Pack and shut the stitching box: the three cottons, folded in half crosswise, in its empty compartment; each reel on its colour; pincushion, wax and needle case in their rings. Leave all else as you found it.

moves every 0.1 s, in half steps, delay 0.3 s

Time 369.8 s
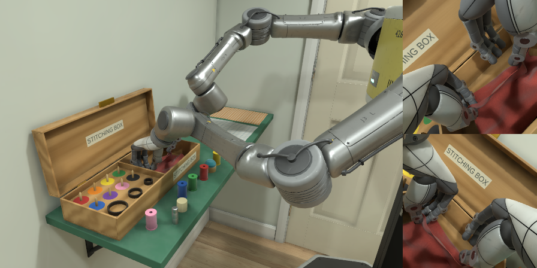C523 R470610472479598502403479510018t516533635i525568635m507568635r488569631e547514526 L460618448494600504581507441000t518452632i524437635m506441635r489442631e547571370

R507502498498494493500t499496500i500504500m500504500r500504500 Lt500490496
Lt500490496
Lt500490496
Lt500490496
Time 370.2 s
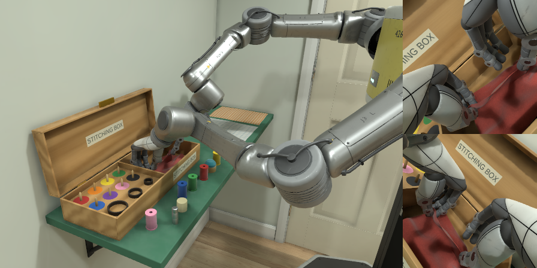C523 R472611471489599500401489504024t515531635i525571635m507571635r488571631e548514527 L460618448494600504581507441000t518452632i524437635m506441635r489442631e547571370

Lt500490496
Lt500490496
Lt500490496
Lt500490496
Lt500490496
Lt500490496
Lt500490496
Lt500490496
Lt500490496
Lt500490496
Lt500490496
Lt500490496
Lt500490496
R503500500 Lt500490496
R503504500 Lt500490496
R503506500501502498500m500499500 Lt500490496
R503508500 Lt500490496
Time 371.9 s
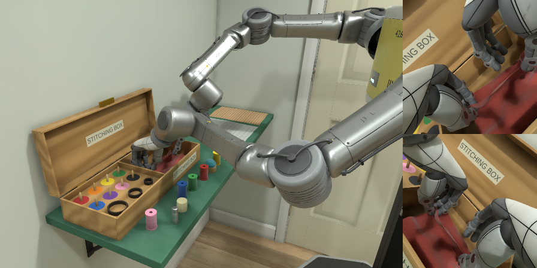C523 R472611471489599500401489503030t515528635i525573635m507574635r488574631e548514527 L460618448494600504581507441000t518452632i524437635m506441635r489442631e547571370

R503508500500502500500 Lt500490496
R502510501 Lt500490496
R502510501500502500500t500501500i500499500r500499500 Lt500490496
R504510501 Lt500490496
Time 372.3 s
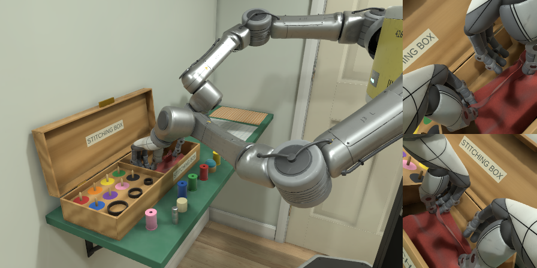C523 R472613471490600500401490505029t515528635i525573635m507573635r488574631e547515526 L460618448494600504581507441000t518452632i524437635m506441635r489442631e547571370

R504510501500502500500 Lt500490496
R503510500 Lt500490496
R503510500498502499500t500502500i500498500m500499500r500498500 Lt500490496
R503506500t500503499r500496500 Lt500490496
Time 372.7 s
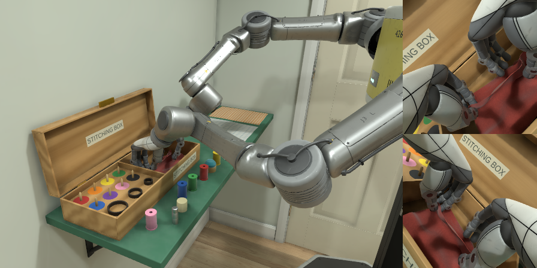C523 R472616471490600500401490506028t515528635i525573635m507573635r488573631e547517525 L460618448494600504581507441000t518452632i524437635m506441635r489442631e547571370

R503504502500504500500t501508498i500496499m500498499r500494500 Lt500490496
R505502504t500503500i500498500m500498500r500498500 Lt500490496
R506500505500504500500t500502500i500496500m500496500r500498500 Lt500490496
R505498506t500501501m500496501r500498500 Lt500490496
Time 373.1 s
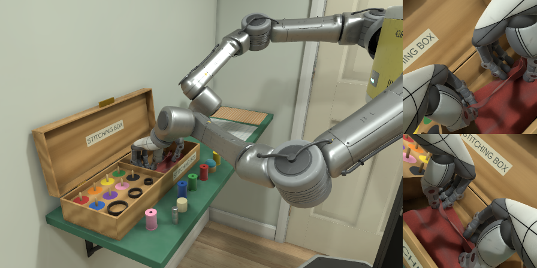C523 R472618471491600500401491508022t516532634i525570635m507572635r489569631e547519524 L460618448494600504581507441000t518452632i524437635m506441635r489442631e547571370

R505498506500502500500t500502500i500497500m500495500 Lt500490496
Rt500505499i500497499m500499499r500495500 Lt500490496
R503498502500502500500t501512497i499493498m500497499r500495500 Lt500490496
Rt501515495i499491497m500497498 Lt500490496
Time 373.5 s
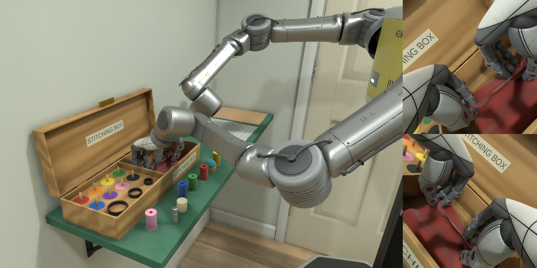C523 R473618472491600500401491510015t516535634i525566635m507567635r489566631e547519525 L460618448494600504581507441000t518452632i524437635m506441635r489442631e547571370

Rt501512496 Lt500490496
Rt499505499i500497500m500498500r500498500 Lt500490496
Rt499502500i500499500 Lt500490496
Rt499500500 Lt500490496
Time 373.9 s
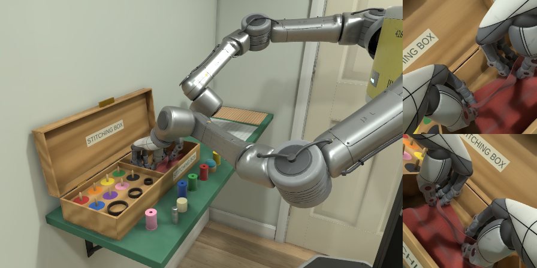C523 R473618472491600500401491511000t518547631i524560634m507563633r489561631e547519525 L460618448494600504581507441000t518452632i524437635m506441635r489442631e547571370

Rt499499500i500499500r500498500 Lt500490496
Rt499497501 Lt500490496
Rt499496502i500500501m500501501 Lt500490496
Rt499496502i500501501 Lt500490496
Rr500499500 Lt500490496
Rm500499500 Lt500490496
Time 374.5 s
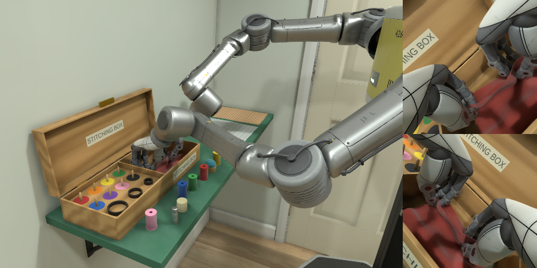C523 R473618472491600500401491511003t517542633i525560635m507563635r489558631e547519525 L460618448494600504581507441000t518452632i524437635m506441635r489442631e547571370

Rr500498500 Lt500490496
Lt500490496
Lt500490496
Lt500490496
Lt500490496
Rt500499500 Lt500490496
Lt500490496
Lt500490496
Lt500490496
Lt500490496
Lt500490496
Lt500490496
Lt500490496
Lt500490496
R504498501t500498500i500502500m500501500r500504500 Lt500490496
Rt499496500i500504500m500503500r500508500 Lt500490496
Rt499495500i500505500m500504500r500509500 Lt500490496
Rr500507500 Lt500490496
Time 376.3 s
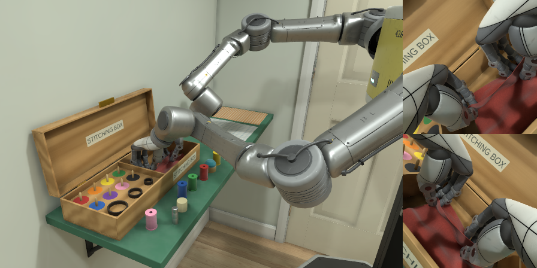C523 R473618472491600500401491511006t517539634i525561635m507563635r489557631e547519525 L460618448494600504581507441000t518452632i524437635m506441635r489442631e547571370

Lt500490496
Rt500499500i500502500m500501500r500503500 Lt500490496
R504498501t500499500 Lt500490496
Rt500498500i500503500m500502500r500502500 Lt500490496
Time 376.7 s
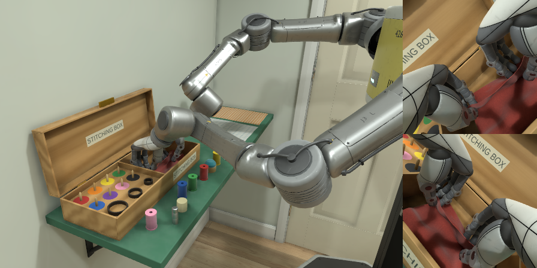C523 R473618472491600500401491511015t516535634i525566635m507567635r489567631e547519525 L460618448494600504581507441000t518452632i524437635m506441635r489442631e547571370

R504496501 Lt500490496
R504496501 Lt500490496
R505498504 Lt500490496
R505498506500502500500 Lt500490496
R506498509 Lt500490496
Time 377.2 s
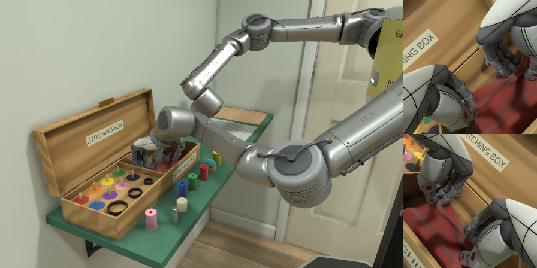C523 R473618472491600500401491511019t516533634i525569635m507569635r489569631e547518525 L460618448494600504581507441000t518452632i524437635m506441635r489442631e547571370

R507498510500504500500 Lt500490496
R507500513 Lt500490496
R507498518502504501500 Lt500490496
R508498519500506500500 Lt500490496
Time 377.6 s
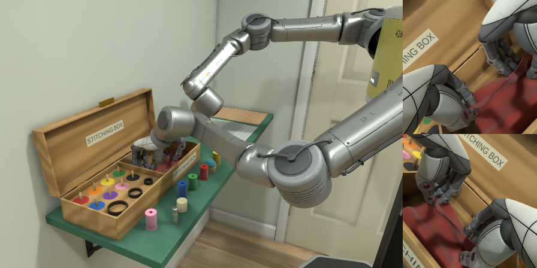C523 R474618473491600500401491512020t516533634i525569635m507569635r489569631e547518526 L460618448494600504581507441000t518452632i524437635m506441635r489442631e547571370

R508498516500506500500 Lt500490496
R507500513 Lt500490496
R506498509500502500500 Lt500490496
R504498508500502500500 Lt500490496
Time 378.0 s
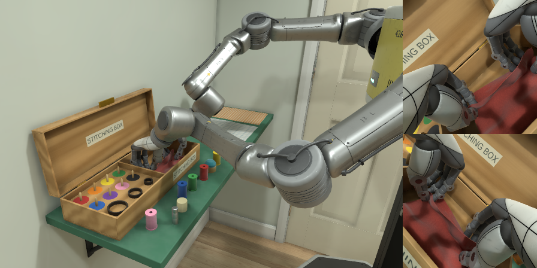C523 R475618477491600501402491516020t516533634i525569635m507569635r489569631e548518528 L460618448494600504581507441000t518452632i524437635m506441635r489442631e547571370

R504498505 Lt500490496
Lt500490496
Lt500490496
Lt500490496
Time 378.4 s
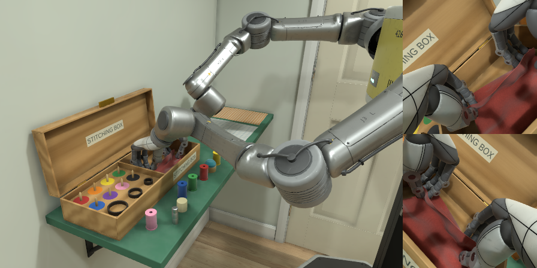C523 R475618478491600501402491517020t516533634i525569635m507569635r489569631e548517529 L460618448494600504581507441000t518452632i524437635m506441635r489442631e547571370

Lt500490496
Lt500490496
Lt500490496
Lt500490496
Lt500490496
Lt500490496
Lt500490496
Lt500490496
Lt500490496
Lt500490496
Lt500490496
Lt500490496
Lt500490496
Lt500490496
Lt500490496
Lt500490496
Lt500490496
Lt500490496
Lt500490496
Lt500490496
Lt500490496
Lt500490496
Ri500501500r500499500 Lt500490496
Rt500502500i500497500m500498500r500497500 Lt500490496
Rt500505499i500498500m500499500r500495500 Lt500490496
Rt501511497i500495498m500498499 Lt500490496
Rt501516495i499492497m500496498r500497500 Lt500490496
R504498501t501513496 Lt500490496
